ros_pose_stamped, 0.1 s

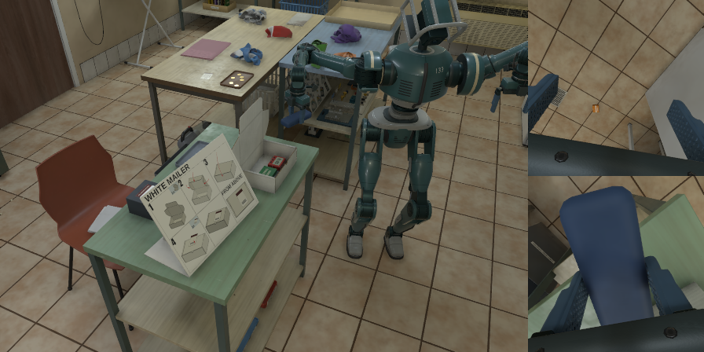R 168 -521 982, -1 1 -100, 73 68 0, 56. L 343 279 1145, 0 0 -100, 0 100 0, 110. Base. Camera 1878 -580 1964, -79 -4 -61, -5 100 0
right_pose: {position: {x: 0.1676, y: -0.5215, z: 0.9822}, orientation: {x: -0.401, y: -0.916, z: -0.003, w: 0.008}}
right_gripper: {position: 0.0555}
left_pose: {position: {x: 0.3427, y: 0.2794, z: 1.1447}, orientation: {x: 0.000, y: 1.000, z: 0.000, w: 0.000}}
left_gripper: {position: 0.1100}
base: {forward: 0.0000, left: 0.0000, turn_left: 0.000}

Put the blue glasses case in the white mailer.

right_pose: {position: {x: 0.1958, y: -0.5305, z: 0.9832}, orientation: {x: -0.354, y: -0.935, z: -0.002, w: 0.008}}
right_gripper: {position: 0.0471}
left_pose: {position: {x: 0.3430, y: 0.2793, z: 1.1445}, orientation: {x: 0.000, y: 1.000, z: 0.000, w: 0.000}}
base: {forward: 0.0001, left: 0.0001, turn_left: 0.000}
